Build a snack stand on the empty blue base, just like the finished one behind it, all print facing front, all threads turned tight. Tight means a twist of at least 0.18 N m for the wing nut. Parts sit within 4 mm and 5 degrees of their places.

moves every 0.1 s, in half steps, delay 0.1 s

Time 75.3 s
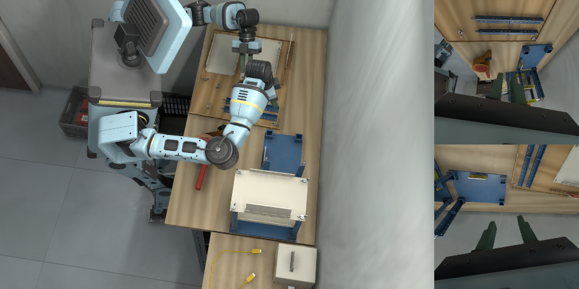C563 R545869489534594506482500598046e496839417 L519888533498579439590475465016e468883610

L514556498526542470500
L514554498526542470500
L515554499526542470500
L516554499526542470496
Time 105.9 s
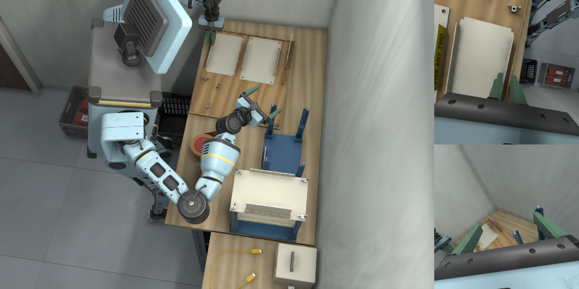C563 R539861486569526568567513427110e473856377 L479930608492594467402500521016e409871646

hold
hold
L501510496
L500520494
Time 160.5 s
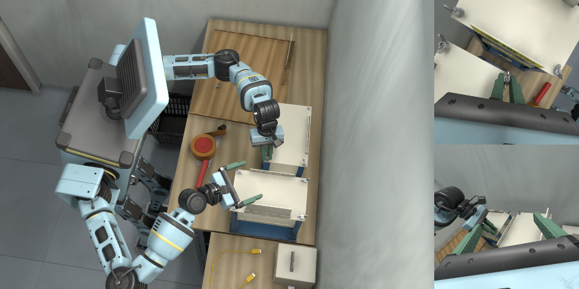C563 R521844397586526544542514410110e427846314 L536880433503594466400500491013e500853517

hold
hold
hold
hold
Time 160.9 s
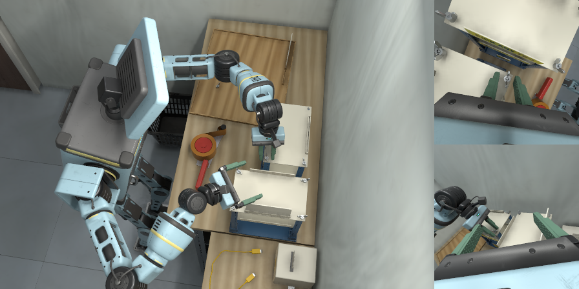C563 R521844397586526545542513410110e427846314 L536881433501594466400500496031e500853516

hold
L498486501
L499470503
L494456515500492500500
L489452531500482500500
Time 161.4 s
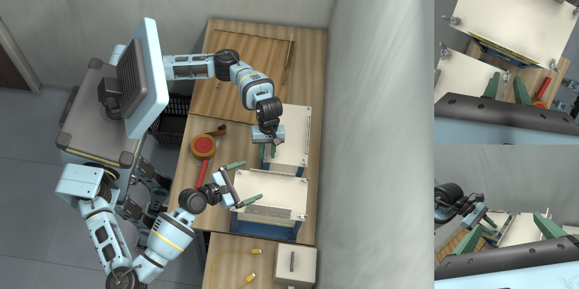C563 R521844397586526545542513410110e427846314 L535876434501594466400500496031e500851516

L481464557500466500500
L472486581500452500500
L467506593500446500500
L467520597499444503500
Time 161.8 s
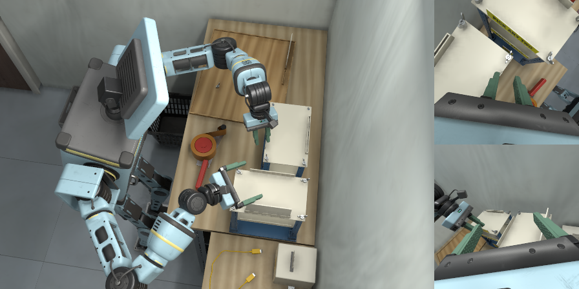C563 R521844397586526545543514410110e427846314 L530870448512594468405501468031e498848528

L465530598499442503500
L465534598501442502500
L465536600501442502500
L467540599501442502500
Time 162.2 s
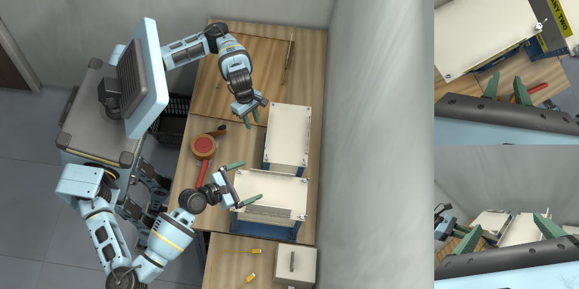C563 R521844397586526545543514411110e427846314 L523877469524594475428500431031e491852549

L472542600500442500500
L477544598501444502500
L488546599501444502500e442508567
L497550600501442502495e440506562
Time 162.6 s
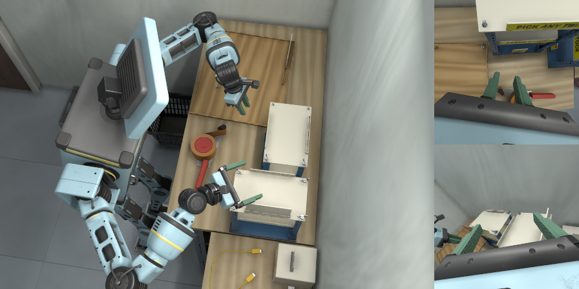C563 R521844397586526545543514410110e427846314 L517886490532594487463500407031e479855566

L506550601500442500500
L510554602500444500500
L507554605500446500500
L499554606500446500500
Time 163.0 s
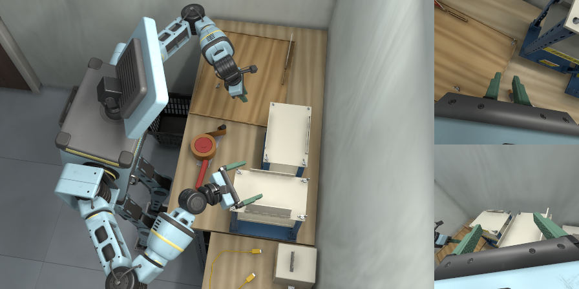C563 R521844397586526545542514410110e427846314 L518897512534594502505500400026e466857578

L489556607500446500500
L482556605500448500500
L474556601500452500500
L465560598501454502500
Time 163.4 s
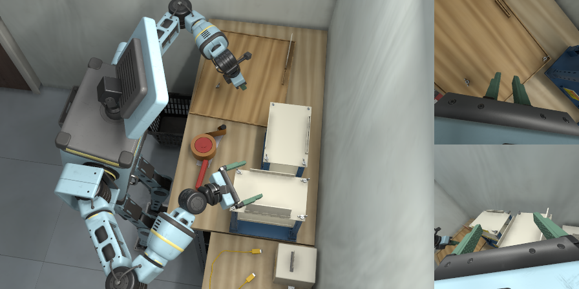C563 R521844397586526545542514410110e427846314 L515909535531594515544500410026e452857587

L451562588501454502500
L438560575500458500500
L423558555500464500500
L415556536500468500500
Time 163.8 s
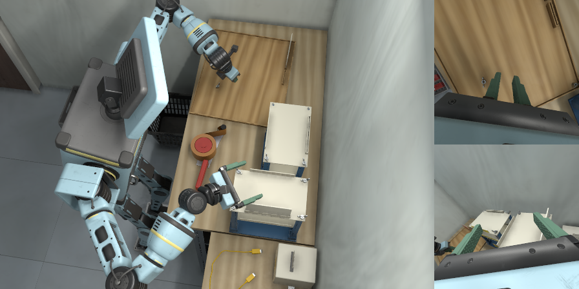C563 R521844397586526545542514410110e427846314 L503922553524594524571500429026e438854592

L422548519500476500500e462492506
L439536507500484500500
L466520500500492500500
hold
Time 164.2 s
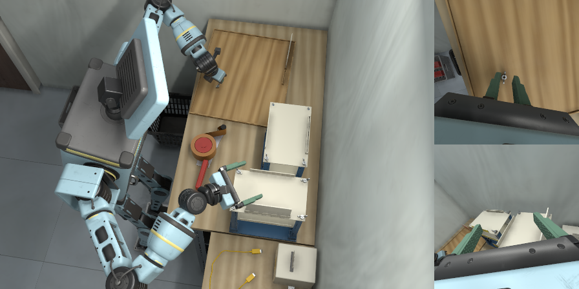C563 R521844397586526545542514410110e427847314 L488931557520594528581500441026e429851594

hold
L500500500
hold
L500500500
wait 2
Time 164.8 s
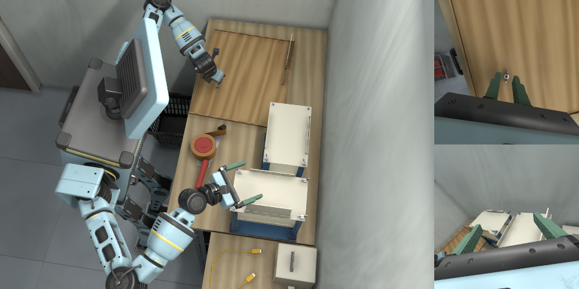C563 R521844397586526545542513410110e427846314 L487932557520594528581500442026e428851594

L501512497500494500500
L503524497500488500500
L503530497498490501500
L504530499498494501500
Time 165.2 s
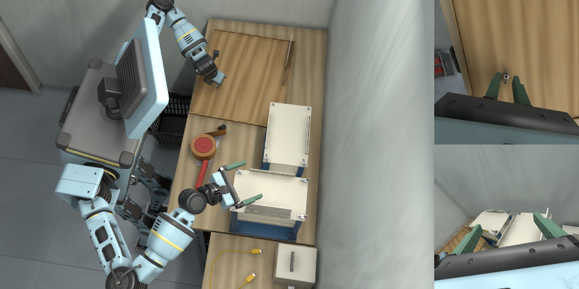C563 R521844397586526545542514410110e427846314 L488935556518594529584500446026e431852594

L500530500500496500500
L500530500
L499526498
L499520498
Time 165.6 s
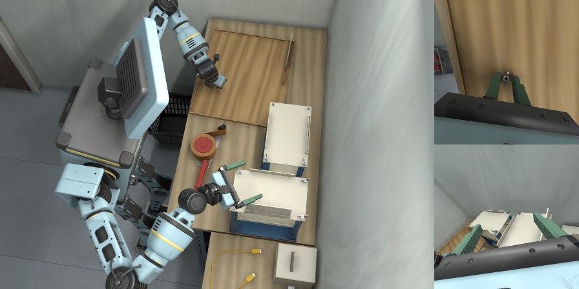C563 R521844397586526545542513410110e427846314 L488942556518594529585500448026e434855593

L500512500
hold
L501506502500500500474
hold
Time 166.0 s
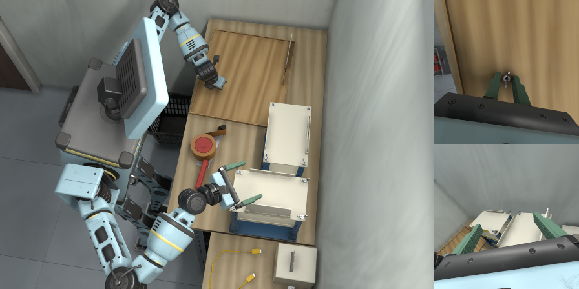C563 R521844397586526545542514410110e427846314 L488943556518594529585500448026e435855593

hold
hold
L504506499
hold
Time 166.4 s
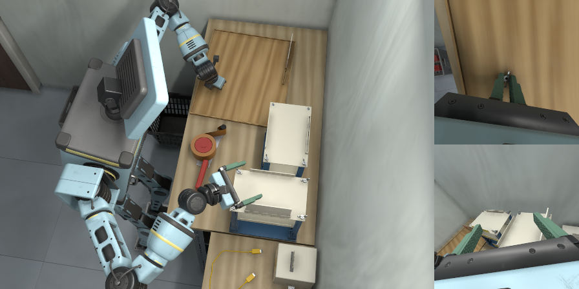C563 R521844397586526545542514410110e427846314 L487943556517594530585501448013e435855593

hold
hold
hold
hold
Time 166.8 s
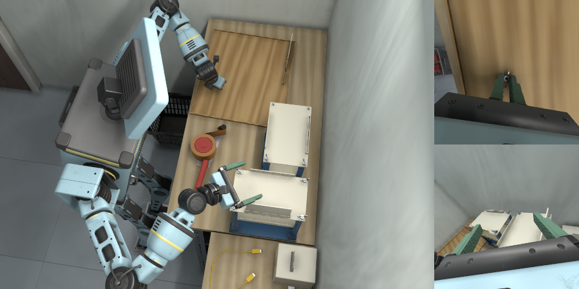C563 R521844397586526545542514410110e427846314 L487943556517594530585501448013e436855593

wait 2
L502494499
L506480500
L518460503500502500500
L532444500500506500500
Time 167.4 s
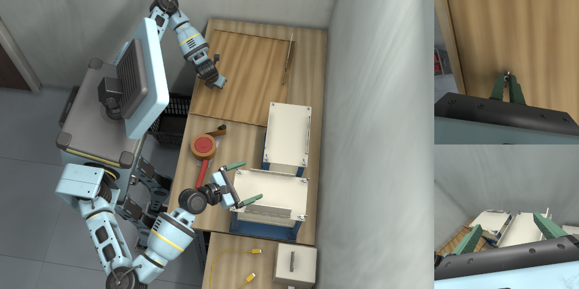C563 R522844397586526545542513410110e427846314 L489940556518594529585500448013e435855593

L555434495500512500500
L575430486500518500500
L577426466500526500500
L567422448500532500500
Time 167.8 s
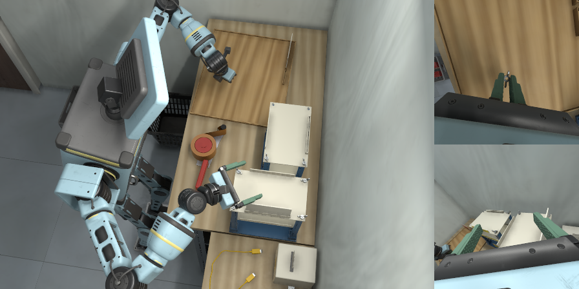C563 R521844397586526544542513410110e427846314 L501926554521594527579500439013e437854592

L557418435502536499500
L550416427502540499500
L548420423500542500500e563500473
L555424423500542500500
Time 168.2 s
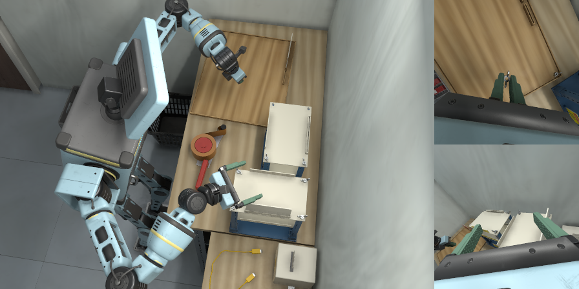C563 R521844397586526544542513410110e427846314 L514908540527594520558500419013e448857588

L564428426499542498500
L571432428500544500500
L576434431500544500500
L578438430499542498500
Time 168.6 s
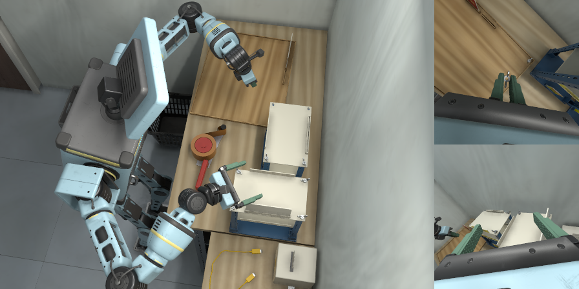C563 R521844397586526544542513410110e427846314 L528892524532594510529500404013e464856580

L581442431499540498500
L583444431501536497500
L584446430501528497500
L584450430499520498500e562470414
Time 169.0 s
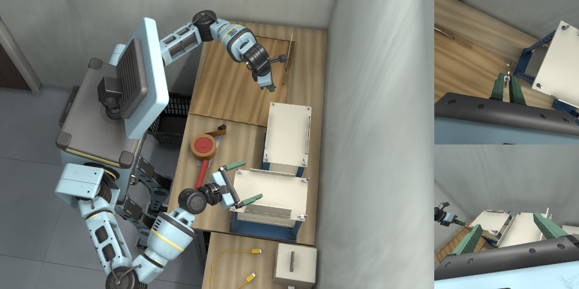C563 R521844397586526544542513410110e427846314 L546880509534594500501500400013e479854566

L586458430500510500500e556468408
L584468430
L577490439
L563504450
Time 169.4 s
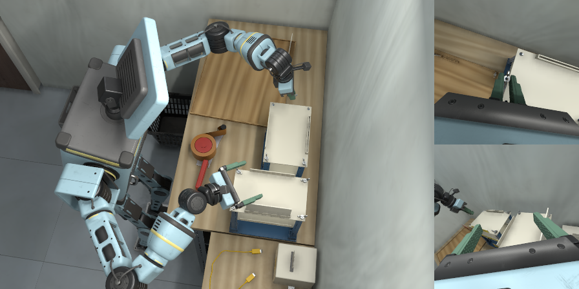C563 R521844397586526544542514410110e427846314 L564872494533594498494500400013e492847546

L541518470
L520522489
L508516499
hold
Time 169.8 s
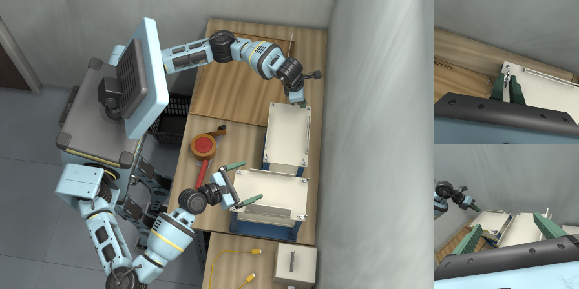C563 R521844397586526545542514410110e427846314 L572875488534594498494500400013e496847535

hold
hold
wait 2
L508502499
L516504497
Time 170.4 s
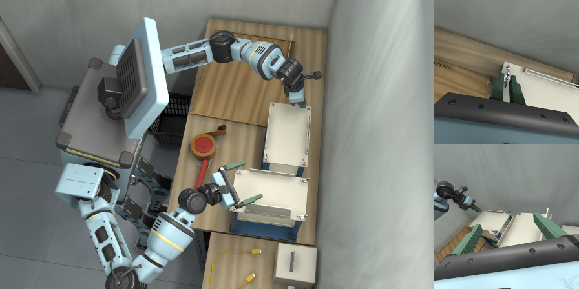C563 R521844397586526545542513410110e427846314 L572875488534594498495500400013e496847535

L522508495
L522510495
L516512497
L508512499
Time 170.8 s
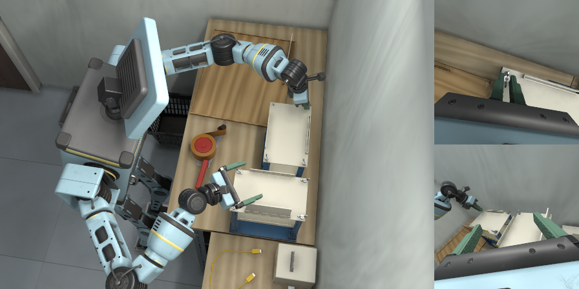C563 R521844397586526544542514410110e427846314 L576877487534594498495500400013e497847531

L503514501
L500514500
L500514500
L500510500
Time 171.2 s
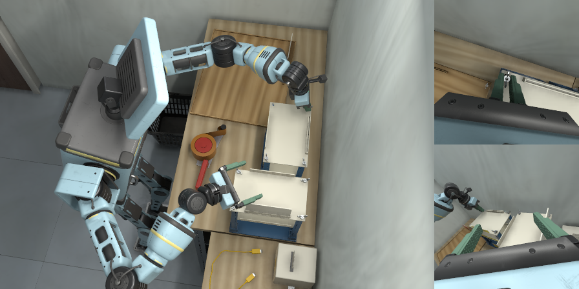C563 R521844397586526545542513410110e427846314 L577880487534594498495500400013e497848530

L500506500
hold
hold
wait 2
L500504500500524500500
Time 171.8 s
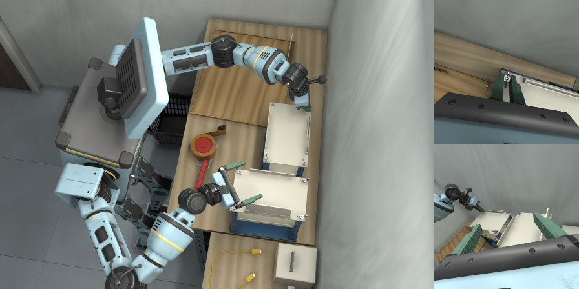C563 R521844397586526545542514410110e427846314 L577880487534594498495500400013e497849530

L500504500500550500500
L500504500500572500500
L500504500503586501500
L500504500503592501500
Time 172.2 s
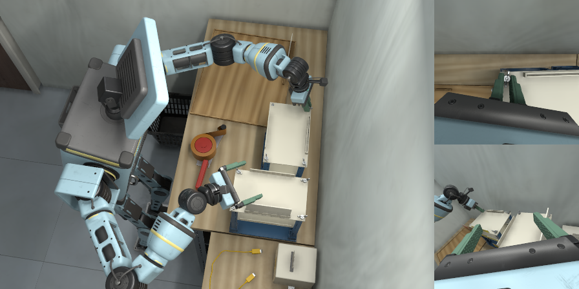C563 R521844397586526545542514410110e427846314 L577880487531594485456500410013e497850533

L500504500502590499500
L500504500500582500500
L500504500500552500500
L500504500502520499518
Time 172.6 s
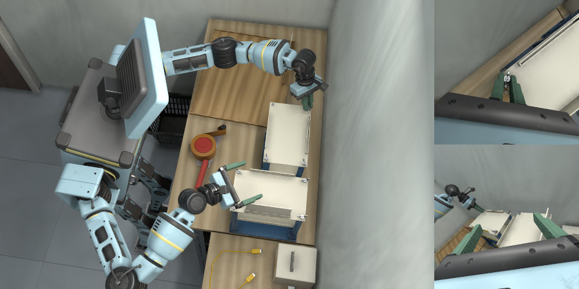C563 R521844397586526544542513410110e427846314 L577880487516594469412500452013e498849529

hold
hold
hold
hold
hold
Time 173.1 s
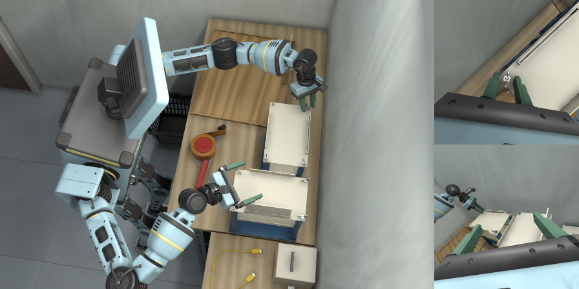C563 R521844397586526545542513410110e427846314 L577881487516594470411500455031e498848528

L500484500
L498470501
L482456504499496503500
L465454509499490504500
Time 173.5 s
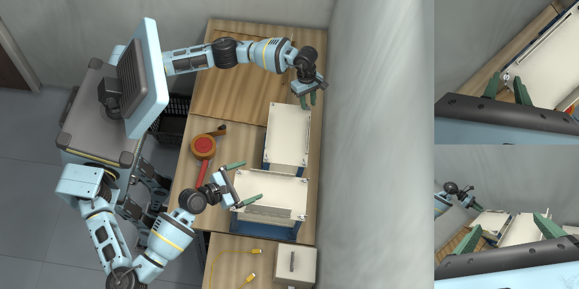C563 R521844397586526545542513410110e427846314 L576876487516594470411500455031e498847527

L445462518498482507500
L425478522497474509500
L408496528498466513500
L396506530497460516500
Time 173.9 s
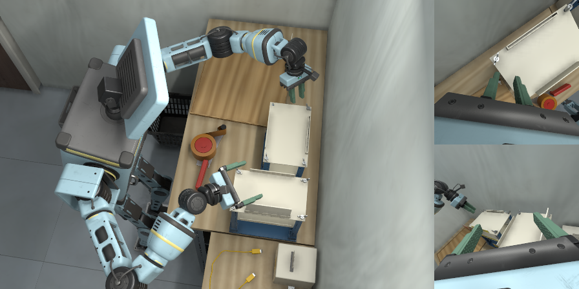C563 R521844397586526545543514410110e427846314 L563869491515594471419495441031e494847540

L395516532495454518500
L397522532496452520500
L407530531497450522500
L417534529495448523500
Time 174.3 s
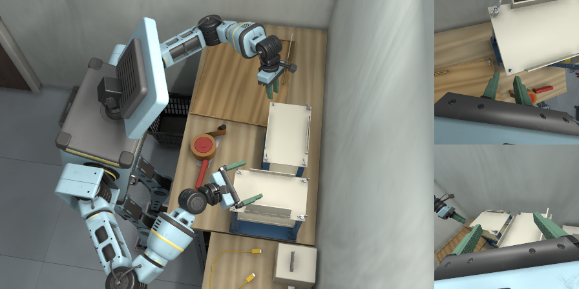C563 R521844397586526545543514411110e427846314 L541873498513596474445485418031e485851559

L428536526495446523500
L438538522495446523500
L450542521497446524500
L460542519497446522513
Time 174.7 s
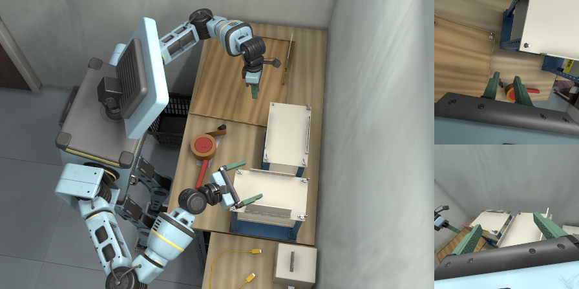C563 R521844397586526545543514410110e427846314 L526881503508597475485476404031e476855570

L470544516497446522500e474504523
L479546513497448522500
L491548511496448520500
L499552511496446520500
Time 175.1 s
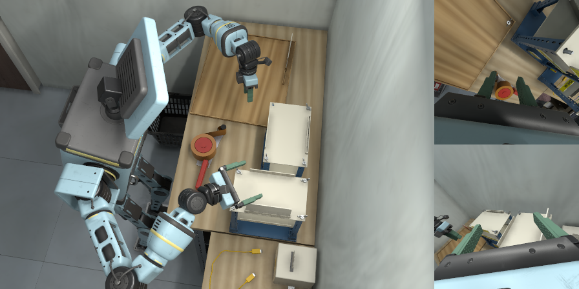C563 R521844397586526545542513410110e427846314 L520891506502597475528476407044e470857575

L511554507496446520500
L520554504496448520500
L532558502496448520500
L544560500498446520500
